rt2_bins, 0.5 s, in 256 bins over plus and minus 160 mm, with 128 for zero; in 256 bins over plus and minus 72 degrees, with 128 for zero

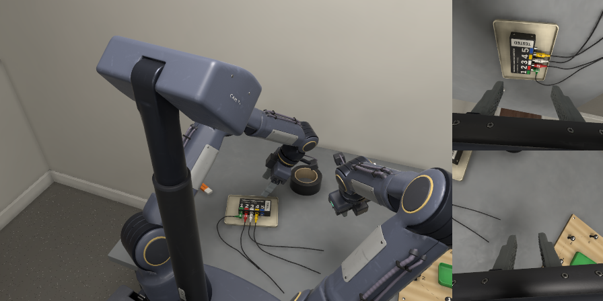R 460 -149 233, 42 5 -91, 70 -65 29, 33. L 509 134 147, -20 42 -88, -91 -42 0, 73. Base. Camera -306 -289 1030, 64 45 -63, 54 -84 -5

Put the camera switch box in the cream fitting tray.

1 128 128 128 128 128 128 179 128 128 128 128 128 128 87 128 128 128
